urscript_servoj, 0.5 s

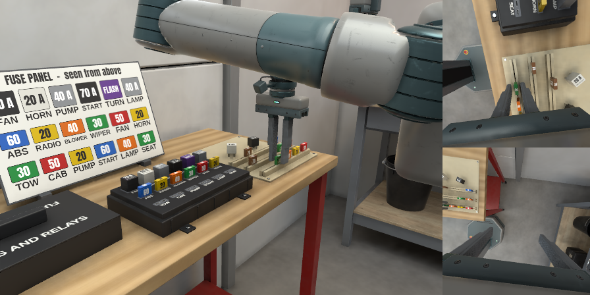R joints -4 119 25 116 -56 93 -145, 412 -441 1155, 0 0 -100, 0 -100 0, 128. L joints 100 15 -102 122 -86 77 17, 434 -11 897, 0 0 -100, 100 3 0, 25. Torso joints 648. Base. Camera -34 766 1212, 62 -72 -31, -76 -65 1
servoj([-0.0761, 2.0814, 0.4277, 2.0260, -0.9688, 1.6173, -2.5394]) # right
rq_move(0) # right
servoj([1.7436, 0.2546, -1.7724, 2.1211, -1.5086, 1.3490, 0.2985]) # left
rq_move(205) # left
set_torso([0.648])
set_base([0.000, 0.000, 0.0000])

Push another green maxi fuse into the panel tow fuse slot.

servoj([1.7435, 0.2543, -1.7719, 2.1203, -1.5071, 1.3501, 0.2976]) # left
rq_move(255) # left
set_base([0.000, 0.000, 0.0004])
